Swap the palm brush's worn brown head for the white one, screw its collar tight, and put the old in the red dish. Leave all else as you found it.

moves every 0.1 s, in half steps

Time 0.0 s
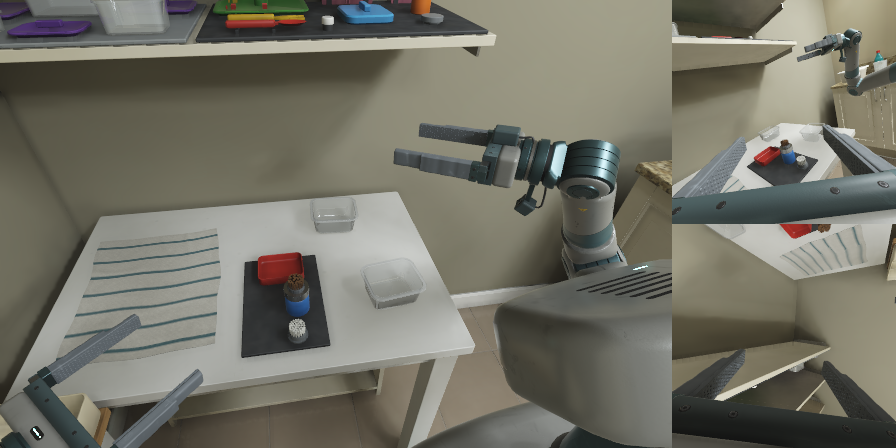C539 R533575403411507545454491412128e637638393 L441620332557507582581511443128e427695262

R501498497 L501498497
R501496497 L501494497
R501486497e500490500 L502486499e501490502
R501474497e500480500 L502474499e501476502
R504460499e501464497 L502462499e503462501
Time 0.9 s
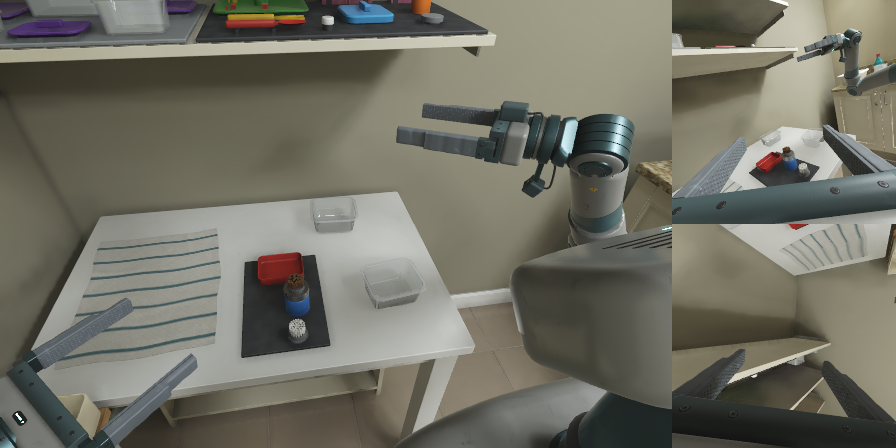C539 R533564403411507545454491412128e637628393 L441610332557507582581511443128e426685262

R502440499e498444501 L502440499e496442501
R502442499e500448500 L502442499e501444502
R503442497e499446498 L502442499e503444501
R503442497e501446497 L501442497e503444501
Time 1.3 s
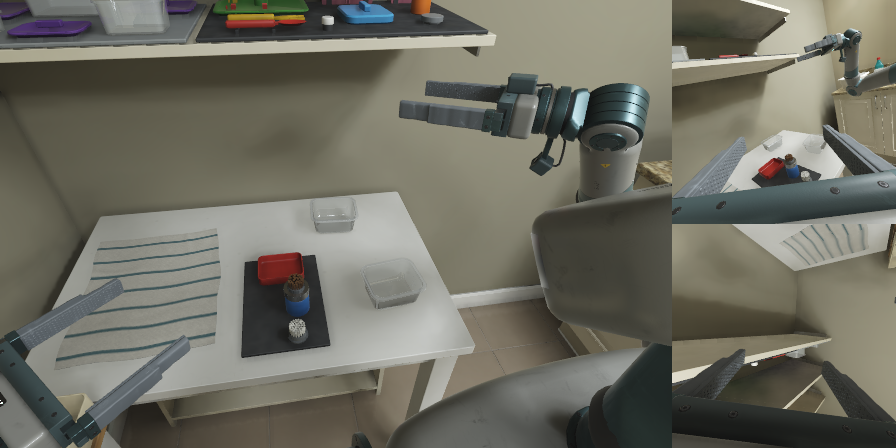C539 R533554403411507545454491412128e637618394 L441600332557507582581511442128e425675262

R503442497e500446500 L501442497e501444502
R502444499e501450497 L501444497e503446501
R502442499e500446500 L504442499e500444500
R501442497e500446500 L504442499e500444500
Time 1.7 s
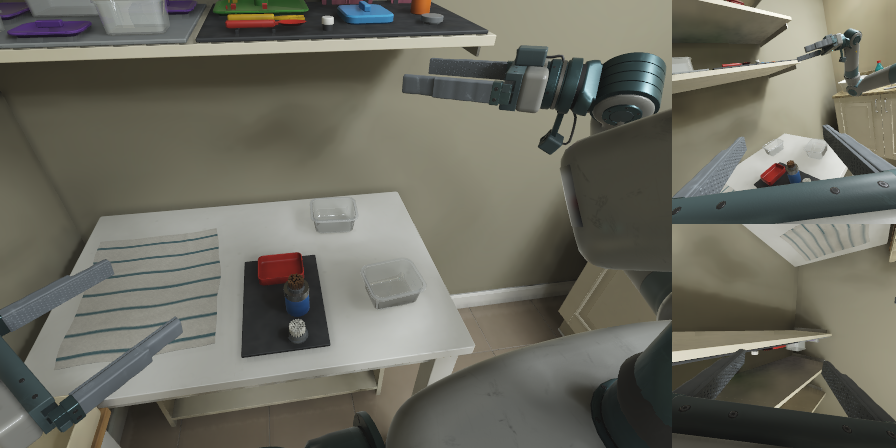C539 R533545403411507545454491412128e637609394 L441591332557507582581511442128e425666262

R503442497e500446500 L503442497e500444500
R503442497e500446500 L501442497e501444502
R503444497e499448498 L501444497e501444502
R501444497e500448500 L502444499e501446502
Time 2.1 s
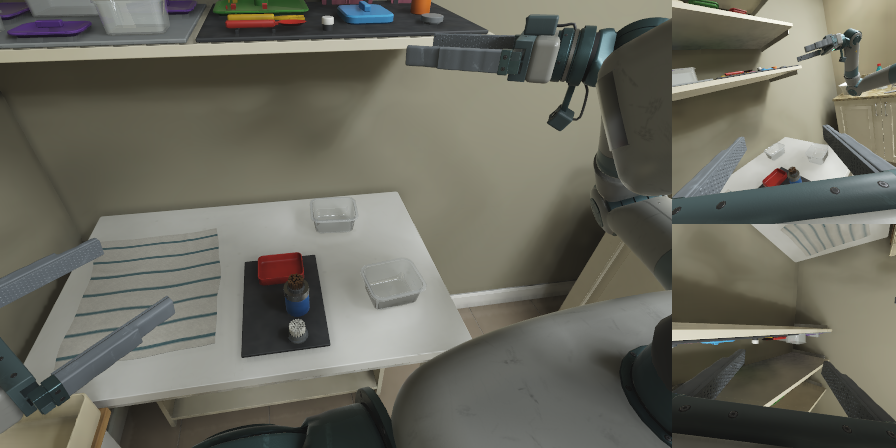C539 R533536403411507545454491412128e637599394 L441581332557507582581511442128e425657262

R501446497e499450498 L502446499e503448501
R502448499e501452497 L501448497e504448500
R504454499e502458495 L501454497e511452500
R503464497e504468494 L503464497e511462502
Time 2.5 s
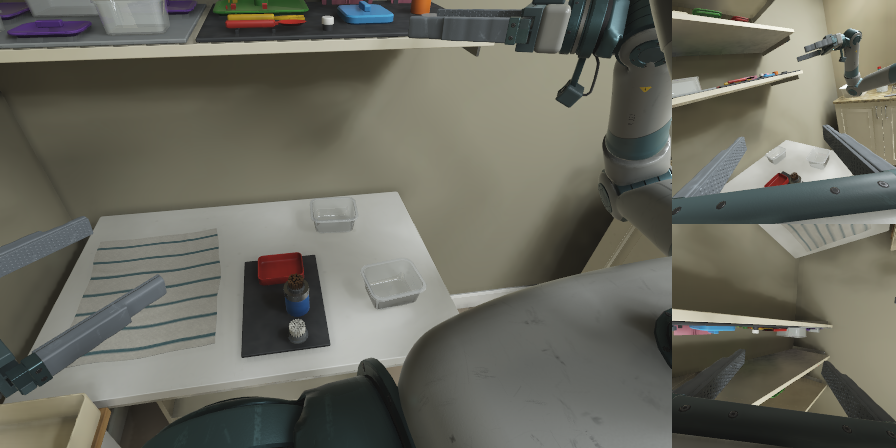C539 R533527403411507545454491412128e637591393 L441573332557507582581511442128e426648262

R503476497 L504476499e509476501
Le503490503
hold
L501496497
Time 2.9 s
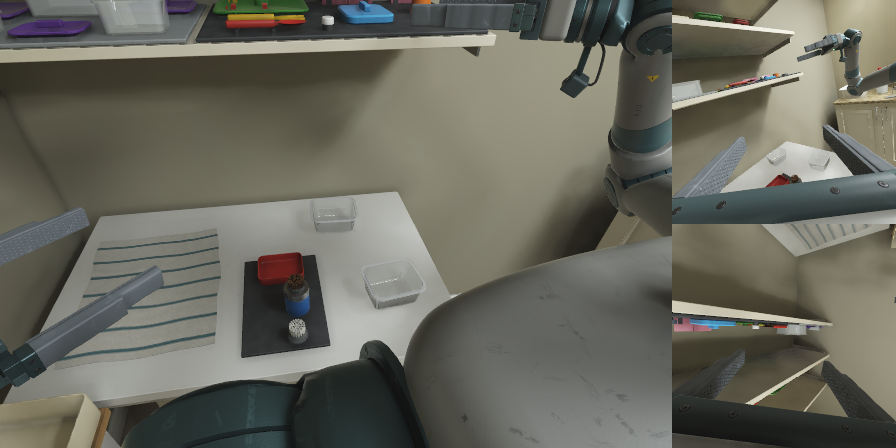C539 R533525403411507545454491412128e637588393 L441571332557507582581511443128e427645262

hold
hold
R493520498496502495497 L505512509498502501497
R478546500491504488492 L508532522499506503492
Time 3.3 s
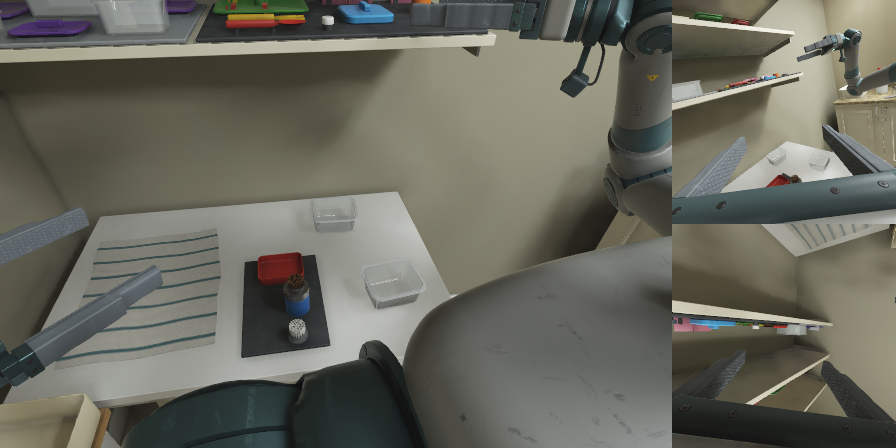C539 R533525403411508545454491412125e637588393 L441571332557507582581511442125e427645262

R462578502484506480500 L514556542495510504500
R450602504479508474495 L516574554493514505495
R444618504475508469500 L518586564491516505500
R441626503472510466495 L519592568491516505494
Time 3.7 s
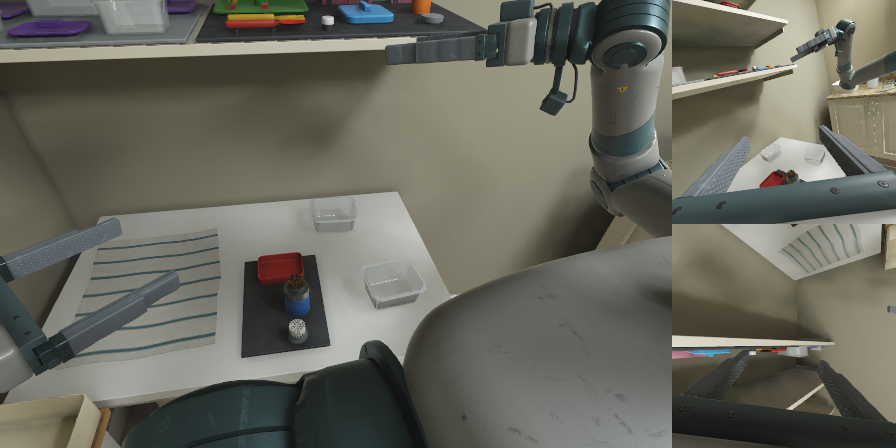C539 R525540404415524547449488415115e631589394 L443582341563511577576511436115e433649265

R442628500472510466500 L522594569491516505500e531518510
R442628500472510466495 L522596569491516505495e519510495
R442628500472510466500 L522596569492516507500e515508499
R442628500472510466495 L520596569492516507494
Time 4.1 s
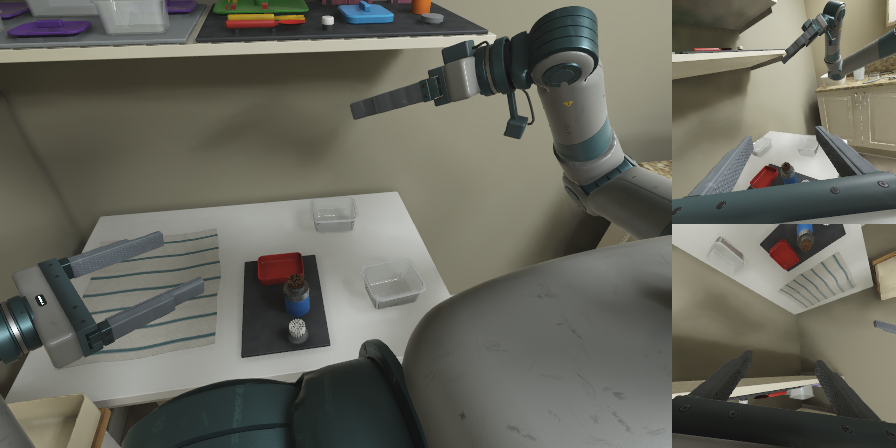C539 R515562405425547546442486420105e620590396 L447598352570516570569510428104e438652266

R444628500472510466500 L520598569492516507500
R444628500472510466495 L521598571492516507494
R444626498472510466500e433500504 L520596569489516506500
R445626497472510466495e440488506 L522594569490516508495e498498535
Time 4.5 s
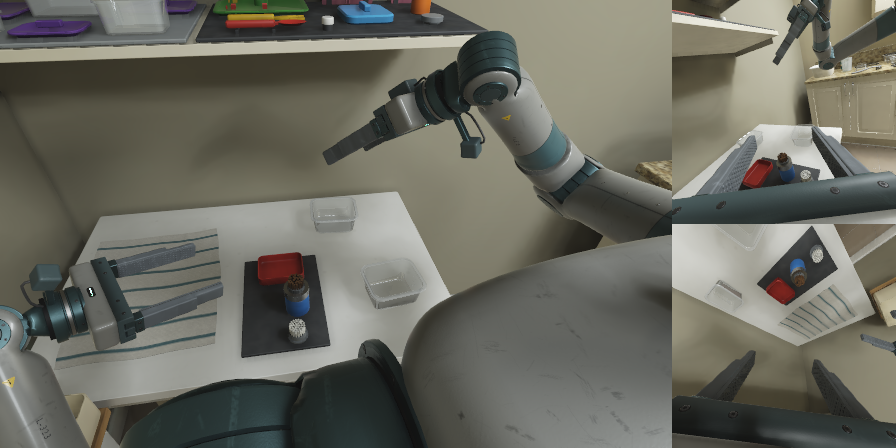C539 R505583405438568540435485426095e608593397 L450614364576521562561509421092e440653271

R447624496474508465500e439492502 L520596569490516508500e494494536
R448624498475508467494e431498498 L520596569492516507494
R445624497473508468500e434490499 L520596569492516507500
R445624497473510468495e428490497 L520596569491516505495
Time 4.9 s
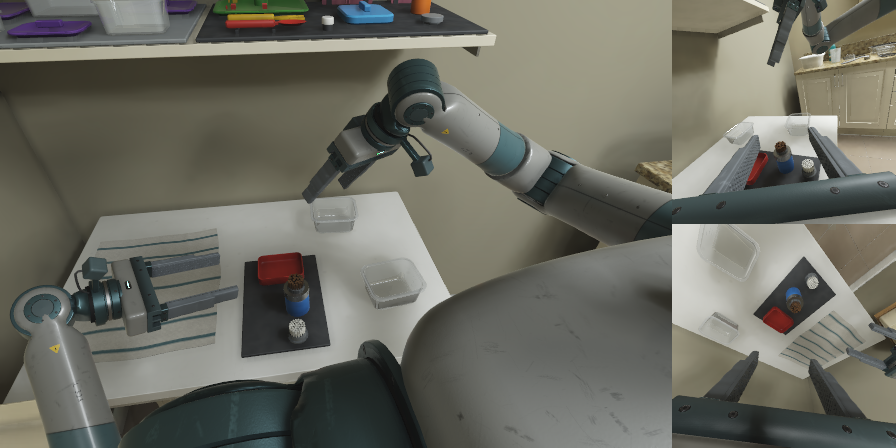C539 R496605405455584531429488431084e597591397 L453630376581526553553507415081e440652278

R448620498473510468500 L520596569492516507500
R447620496473510468495 L521596567492516507496
R451620495473510468500 L521598562492514507500
R453622494475510467500 L524600557490514508500
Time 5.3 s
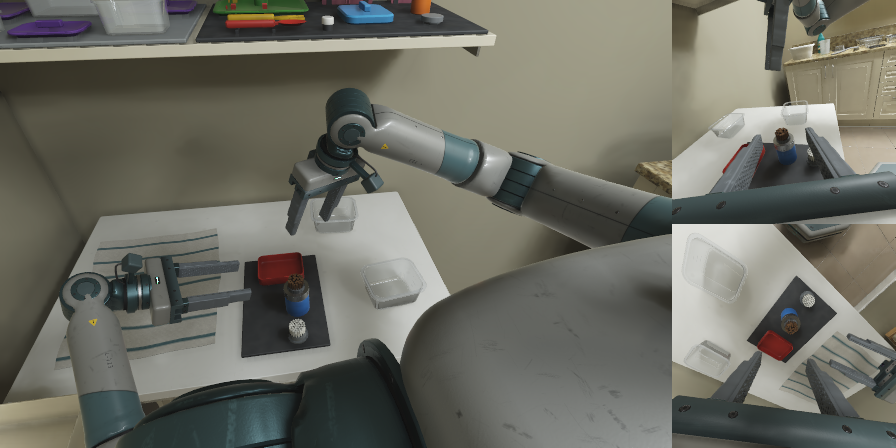C539 R487625405474595519423491437074e583591395 L456646388585531543544504410072e439650288

R464624494475508469500 L528604547492514507500e509488558
R472624494479508472500 L530602540492514507500e513490557
R483616494480508475500 L531594531494512507500e516492547
R489604493484506480500 L528580524494510507500e511492541
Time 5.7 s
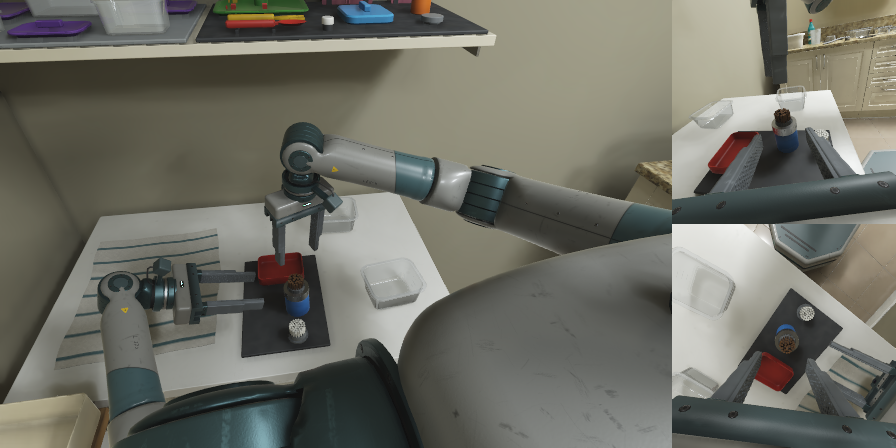C539 R481646404492599506419497442074e569595389 L460664395587535534536501407072e441649297

R494580496488504485500 L521562516e509492531
R497558497492504490500 L516546509497504503500
R501532497 L510526505
hold
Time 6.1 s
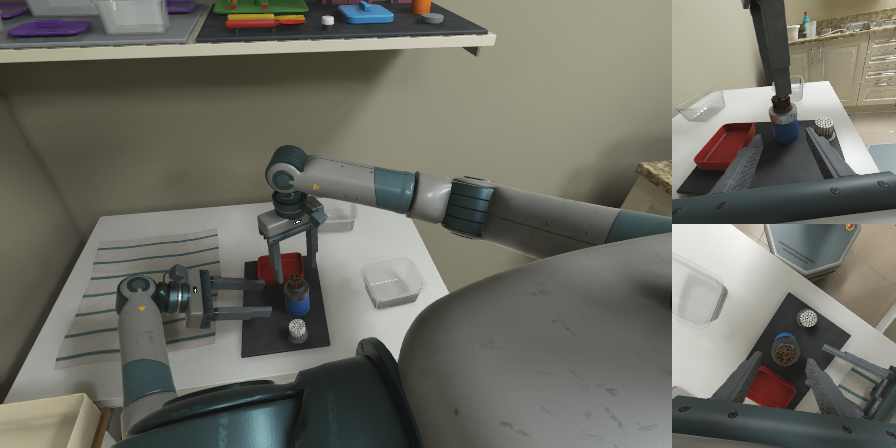C539 R480658403500600500417500444074e563598385 L463673397588537530533500406072e443648301

hold
R502498499
hold
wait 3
R503496497 L504496499
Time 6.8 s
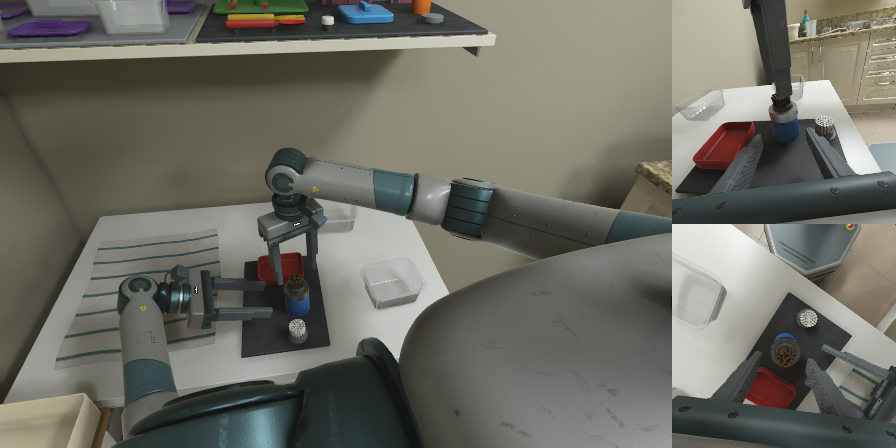C539 R480658404500600500417500444074e563598385 L463673398588537531533500406072e443648301

R503494497
hold
L504496499
R504498499
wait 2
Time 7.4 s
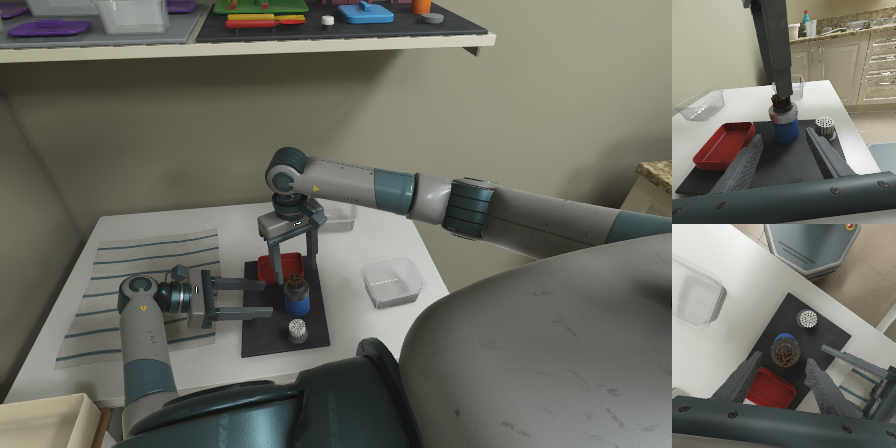C539 R480658403500600500417500444074e563598385 L463673398588537531533500406072e443648301

R501518497 L520506503
R500538496 L540516510
R500560496 L562526517
R500566496 L572530520
